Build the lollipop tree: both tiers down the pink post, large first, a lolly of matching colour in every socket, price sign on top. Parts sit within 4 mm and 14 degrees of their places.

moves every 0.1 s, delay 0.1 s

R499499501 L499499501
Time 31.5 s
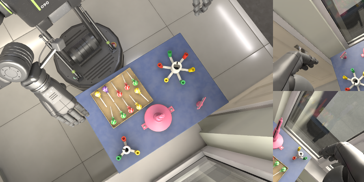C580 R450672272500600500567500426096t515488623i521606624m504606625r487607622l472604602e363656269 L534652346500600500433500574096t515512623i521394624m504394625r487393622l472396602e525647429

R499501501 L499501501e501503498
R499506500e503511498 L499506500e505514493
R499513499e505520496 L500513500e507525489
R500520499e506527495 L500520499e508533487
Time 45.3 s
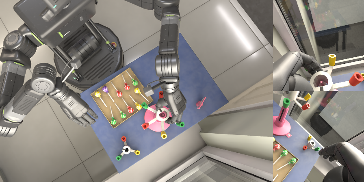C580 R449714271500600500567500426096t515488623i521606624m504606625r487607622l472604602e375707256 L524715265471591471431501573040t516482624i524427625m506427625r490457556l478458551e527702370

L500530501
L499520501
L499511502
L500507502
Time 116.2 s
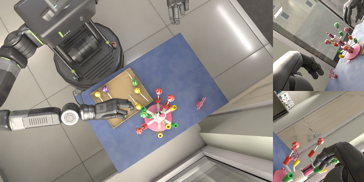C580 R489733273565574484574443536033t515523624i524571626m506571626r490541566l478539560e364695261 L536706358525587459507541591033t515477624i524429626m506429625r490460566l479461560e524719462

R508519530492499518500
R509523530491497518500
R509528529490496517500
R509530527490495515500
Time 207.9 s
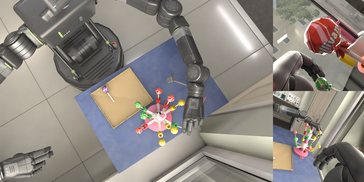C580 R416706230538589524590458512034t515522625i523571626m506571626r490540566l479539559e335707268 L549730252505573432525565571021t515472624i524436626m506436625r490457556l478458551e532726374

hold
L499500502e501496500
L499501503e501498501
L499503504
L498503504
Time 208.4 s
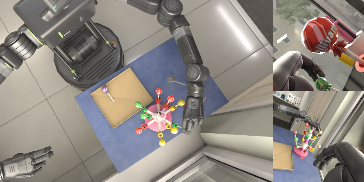C580 R416706230538589525590458512034t515522625i523571626m506571626r490540566l479539559e335708268 L549731252505573432525565571021t515472624i524436626m506436625r490457556l478458551e533725375

L498504503
L498504502
L498504502
L497504503
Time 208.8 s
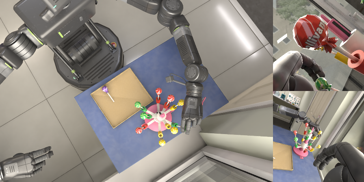C580 R416706230538589525590458512034t515522625i523571626m506571626r490540566l479539559e335707268 L548733253505573432525565571021t515472624i524436626m506436625r490457556l478458551e533727376

L497504503
L498503503
L499503503
L498504503
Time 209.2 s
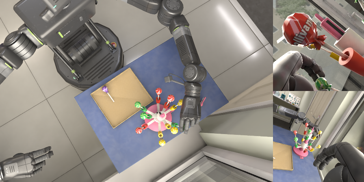C580 R416706230538589525590458512034t515522625i523571626m506571626r490540566l479539559e335707268 L547735253505573432525565571021t515472624i524436626m506436625r490457556l478458551e534728377

L498504502
L497504502
L497503502
L498503502
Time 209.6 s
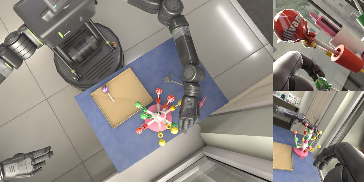C580 R416706230538589525590458512034t515522625i523571626m506571626r490540566l479539559e335707268 L546738254505573432525565571021t515472624i524436626m506436625r490457556l478458551e534729378

L499502502
hold
L499499502
hold
hold
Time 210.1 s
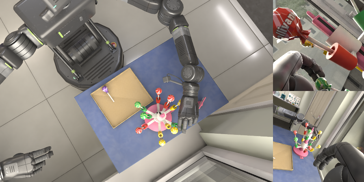C580 R416706230538589524590458512034t515522625i523571626m506571626r490540566l479539559e335707268 L546738254505573431525565571021t515472624i524436626m506436625r490457556l478458551e534730378

Lt501485495i499509497m500505498
Lt501494498i499504499m500502499
Lt500501500i500499500m500499500
Lm500499500
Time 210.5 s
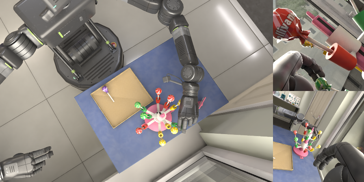C580 R416706230538589525590458512034t515522625i523571626m506571626r490540566l479539559e335707268 L546739254505573432525565571022t514473624i524436626m506436625r490457556l478458551e534730378

Lt500501500i500498500m500498500
Lt500502500i500498500m500498500
Lt500504500i500495500m500496500
Li500494500m500495500r500501502l500501501
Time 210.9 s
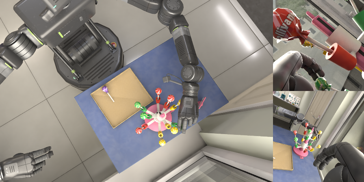C580 R416706230538589525590458512034t515522625i523571626m506571626r490540566l479539559e335707268 L546739254505573432525565571028t514476624i524432626m506432625r490457556l478458551e534730378

Lt501502500i500496499r500502506l501502505
Lr500501504l500501504
Lr500503504l500501503
Lr500501505l501502503
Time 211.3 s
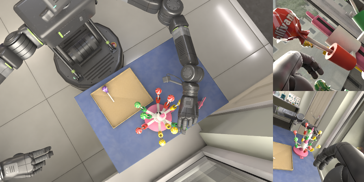C580 R416706230538589524590458512034t515522625i523571626m506571626r490540566l479539559e335707268 L546739254505573432525565571034t515478624i524428625m506429625r490459561l478460555e534730378

hold
Lr500499503l501501502
hold
Lr500500501l500499501
L500496503
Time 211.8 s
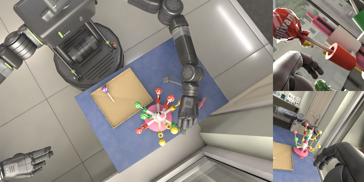C580 R416706230538589524590458512034t515522625i523571626m506571626r490540566l479539559e335707268 L546739254505573432525565571034t515478624i524428625m506429625r490460565l479462558e534730378

L499491509l500499501
L500486515501499501500t500496500i500503500m500504500
L503484521503495503500t500495500i500509500
L506487522504491506500i500504500m500505500
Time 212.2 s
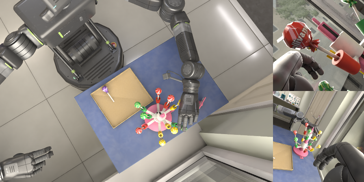C580 R416706230538589525590458512034t515522625i523571626m506571626r490540566l479539559e335707268 L546734259505574433522564573028t515475624i524432625m506432625r490460566l479461559e537726384

L509496518506488508500t500496500i500504500m500505500e505467518
L511504513507487510500t500496500i500503500m500504500e501465510
L512506510508485511500t500501500i500499500m501500500e497464505
L513506511508485511500t500495499i499502500m500502499r500500499e495465502
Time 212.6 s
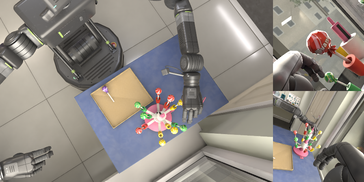C580 R416706230538589525590458512034t515522625i523571626m506571626r490540566l479539559e335707268 L551735264507581442500559581020t515471624i524436625m506436625r490460566l479461559e538712390

L512506511507485510500t500501500i500499500m500499500r500500501
L512507512507485510500t500494499i500503500m500503500r500500499
L513506511508484511500t501489497i499505498m500505498r500500497l501500497
L513506511508484511500t501485495i499507498m500508497
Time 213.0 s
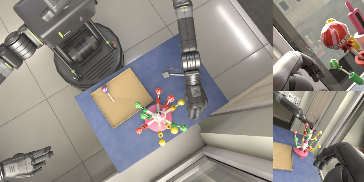C580 R416706230538589525590458512034t515522625i523571626m506571626r490540566l479539559e335708268 L556738269506587452475548584012t516465623i523438625m506439624r490460565l479461558e535698390

L513507511508484511500t500504501i500498501m500499501r500500501l500500501
L513507511507485511500t499504502i500498501m500499501r500500501l500500502
L513507511507485510500t499510503i501497501m500495502r500500502e498499496
L512507512508485510500l500500501e499502494
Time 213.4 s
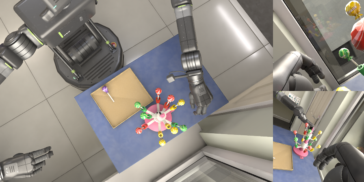C580 R416706230538589524590458512034t515522625i523571626m506571626r490540566l479539559e335707268 L561742273502593462450534580011t515465623i523438625m506439624r490460565l479461559e533695388

L512507511508485510500m500498501r500500501e498501492
L513507511508485511500e497501489
L513507511507485510500e497500488
L513507511507486510500e496501488
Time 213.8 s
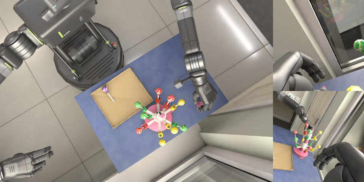C580 R416706230538589524590458512034t515522625i523571626m506571626r490540566l479539559e335707268 L566746278495596472430516570016t515469624i524438625m506437625r490460566l478461560e532695385

L512505510507487509500
L510504509506488508500
L507503507505491506500
L505502505503495504500
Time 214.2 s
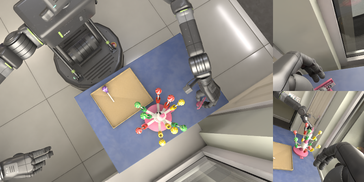C580 R416706230538589524590458512034t515522625i523571626m506571626r490540566l479539559e335707268 L570748281487597479419502558017t515469624i524438625m506437625r490460566l478461560e530695381

hold
L500500502500499500500
hold
hold
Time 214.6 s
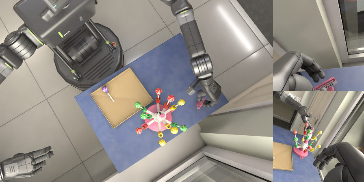C580 R416706230538589525590458512034t515522625i523571626m506571626r490540566l479539559e335707268 L571748282486597480417500556017t515469624i524438625m506437625r490460566l478461560e530696380

L502504500
L504510499
L505516499
L504517499
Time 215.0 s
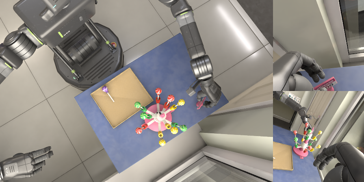C580 R416706230538589524590458512034t515522625i523571626m506571626r490540566l479539559e335707268 L572752281486597480417500556017t515469624i524438625m506437625r490460566l478461560e531698379

L503516500500499500500
L501511501
L500506502
hold
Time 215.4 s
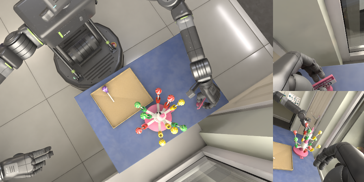C580 R416706230538589525590458512034t515522625i523571626m506571626r490540566l479539559e335707268 L573758281487597480417500555017t515469624i524438625m506437625r490460566l478461560e531701378

hold
Lt500498501i500501501m500503500
Lt500496501i500503501m500505500
Lt500495500i500505500m500505500
Lt500494500i500507500m500505500
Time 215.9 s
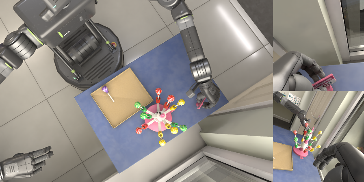C580 R416706230538589524590458512034t515522625i523571626m506571626r490540566l479539559e335707268 L573758281487597480417500555013t515468625i524439626m506440625r490460566l478461560e531701378

Lt500494500i500506500m500505500
Lt500495500i500506500m500506500
Lm500503499
Lt501493497i499504498r500500499
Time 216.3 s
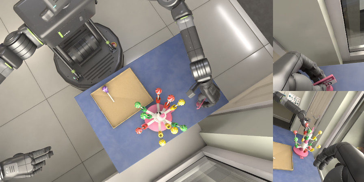C580 R416706230538589524590458512034t515522625i523571626m506571626r490540566l479539559e335707268 L573758281487597480417500555001t515463625i525446626m507446626r490460566l478461560e531701378

Lt501487495i498505497m499504497r500500497l501500497
Lt502484493i498506497m499506496
Lt502485494m499507496r500500497
Lt502486495i498508497r500500497l501499497
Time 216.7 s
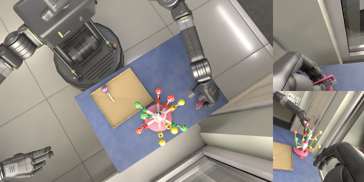C580 R416706230538589525590458512034t515522625i523571626m506571626r490540566l479539559e335707268 L573758281487597480417500555000t515460624i524446626m506446625r490460563l479461557e531701378

L500494501
L500487501r500500497l500500498
L497474500499501499500r500500497l500500498
L491463499499502499500e494483501
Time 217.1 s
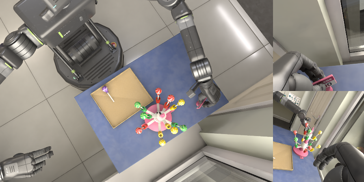C580 R416706230538589525590458512034t515522625i523571626m506571626r490540566l479539559e335707268 L573756281487597480417500555000t515461624i524447625m506446625r490460560l479460554e531700378

L481457496499504498500e493478501
L470457491498507496500r500499498l500499498e490476502
L462460489498508495500
L460461488498508496500
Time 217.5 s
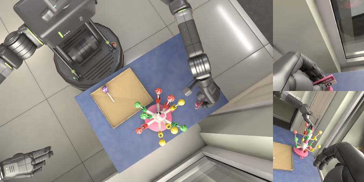C580 R416706230538589524590458512034t515522625i523571626m506571626r490540566l479539559e335707268 L566740278489597479420504560000t515461624i524447625m506446625r490460558l479460552e528692380

L460459488498506498500r499498499l500499499
L461459489498505500500
L462459489499504501500e484483490
L462459489500504502500e481483486
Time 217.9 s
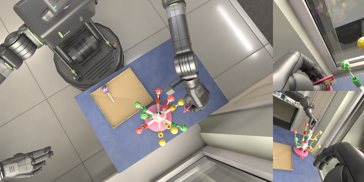C580 R416706230538589525590458512034t515522625i523571626m506571626r490540566l479539559e335708268 L550724273491597477426509567000t515461624i524447625m506446625r490458556l478458551e523683379

L463457489501506502500e480485483
L464456489503508502500e478490479
L466458490504510502500e476493475
L468460491504510502500
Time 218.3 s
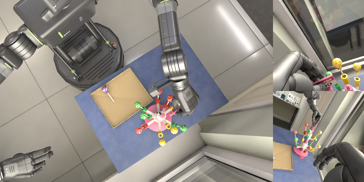C580 R416706230538589524590458512034t515522625i523571626m506571626r490540566l479539559e335707268 L533705267486597481433505574000t515461624i524447625m506446625r490458556l478458551e513676371

L475471493503509501500
L485490497502506501500
L494503500
L499503502500501500500
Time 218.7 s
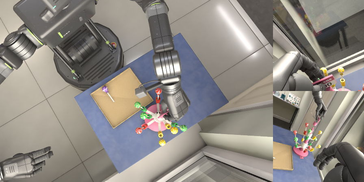C580 R415706230538589525590458512034t515522625i523571626m506571626r490540566l479539559e335707268 L524696264483598487441501581000t515461624i524447625m506446625r490458556l478458551e508675365

L501500502
hold
hold
hold
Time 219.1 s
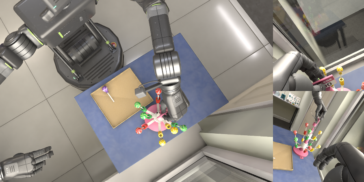C580 R416706230538589524590458512034t515522625i523571626m506571626r490540566l479539559e335707268 L523697264483598487442501581000t515461624i524447625m506446625r490458556l478458551e508676365

hold
L500500502
hold
hold
hold
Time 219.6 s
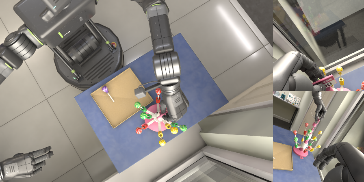C580 R416706230538589524590458512034t515522625i523571626m506571626r490540566l479539559e335707268 L523697264483598487442501581000t515461624i524447625m506446625r490458556l478458551e508676366

L500500501499499500500
L500501501498497499500
L501503501497496498500
L500503501497497499500
L500504502498498499500
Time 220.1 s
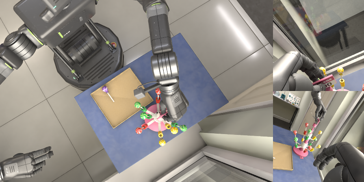C580 R416706230538589525590458512034t515522625i523571626m506571626r490540566l479539559e335707268 L524698264485598484439503579000t515461624i524447625m506446625r490458556l478458551e509675367

L501504502
L500505501
L500505501
L500505502
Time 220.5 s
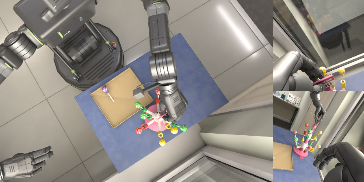C580 R416706230538589524590458512034t515522625i523571626m506571626r490540566l479539559e335707268 L524700264486597482438505578000t515461624i524447625m506446625r490458556l478458551e510675369

L500504502
L500504502
L500505502
L500503502
